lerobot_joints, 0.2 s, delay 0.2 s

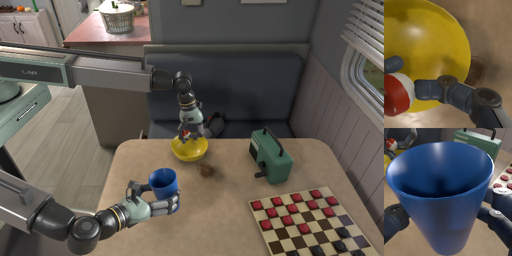R joints 8 72 131 78 -62 -20, 693 -51 157, 51 80 -32, 86 -49 15, 59, tips 0 -42 145, 12 35 146, -12 33 146. L joints 9 83 226 7 -71 150, 737 249 89, 22 -8 -97, 91 -33 23, 16, tips 0 -22 119, 12 -54 146, -12 -55 145. Torso joints 644. Camera 845 -494 760, -13 77 -63, 99 16 -1
{"right_j1.pos": 8.3, "right_j2.pos": 71.6, "right_j3.pos": 131.3, "right_j4.pos": 78.3, "right_j5.pos": -61.9, "right_j6.pos": -20.3, "right_grip.pos": 47, "right_thumb_x.pos": 0.0, "right_thumb_y.pos": -42.1, "right_thumb_z.pos": 145.3, "right_index_x.pos": 11.5, "right_index_y.pos": 34.6, "right_index_z.pos": 146.3, "right_middle_x.pos": -11.5, "right_middle_y.pos": 33.4, "right_middle_z.pos": 146.4, "left_j1.pos": 8.9, "left_j2.pos": 82.7, "left_j3.pos": 226.3, "left_j4.pos": 6.8, "left_j5.pos": -71.2, "left_j6.pos": 149.6, "left_grip.pos": 13, "left_thumb_x.pos": 0.0, "left_thumb_y.pos": -21.7, "left_thumb_z.pos": 119.2, "left_index_x.pos": 11.5, "left_index_y.pos": -54.5, "left_index_z.pos": 146.1, "left_middle_x.pos": -11.5, "left_middle_y.pos": -55.0, "left_middle_z.pos": 145.3, "t1.pos": 644.3}

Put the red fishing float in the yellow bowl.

{"right_j1.pos": 11.4, "right_j2.pos": 65.5, "right_j3.pos": 126.1, "right_j4.pos": 78.6, "right_j5.pos": -65.6, "right_j6.pos": -18.9, "right_grip.pos": 35, "right_thumb_x.pos": 0.0, "right_thumb_y.pos": -32.7, "right_thumb_z.pos": 144.4, "right_index_x.pos": 11.5, "right_index_y.pos": 25.9, "right_index_z.pos": 144.7, "right_middle_x.pos": -11.5, "right_middle_y.pos": 28.0, "right_middle_z.pos": 145.7, "left_j1.pos": 8.3, "left_j2.pos": 78.9, "left_j3.pos": 242.2, "left_j4.pos": 5.1, "left_j5.pos": -70.0, "left_j6.pos": 150.3, "left_grip.pos": 1, "left_thumb_x.pos": 0.0, "left_thumb_y.pos": -25.8, "left_thumb_z.pos": 114.3, "left_index_x.pos": 11.5, "left_index_y.pos": -49.8, "left_index_z.pos": 147.0, "left_middle_x.pos": -11.5, "left_middle_y.pos": -49.9, "left_middle_z.pos": 146.1, "t1.pos": 644.3}
